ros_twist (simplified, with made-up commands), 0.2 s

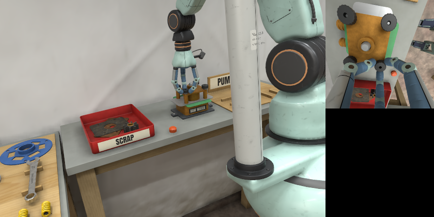R 387 87 109, 0 0 -100, -93 36 0, 23, tips 0 -18 148, 18 10 148, -17 10 148. Base. Camera -411 515 408, 86 -35 -38, -41 -91 -9

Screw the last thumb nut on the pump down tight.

twist: {linear: {x: -0.001, y: 0.001, z: 0.002}, angular: {x: -0.04, y: 0.01, z: -2.21}}
gripper: {position: 0.007}
thumb: {thumb_x: 0.000, thumb_y: 0.044, thumb_z: -0.017}
index: {index_x: -0.054, index_y: -0.033, index_z: -0.026}
middle: {middle_x: 0.028, middle_y: -0.018, middle_z: -0.023}
cmd_vel: {linear: {x: 0.000, y: 0.000}, angular: {z: 0.00}}
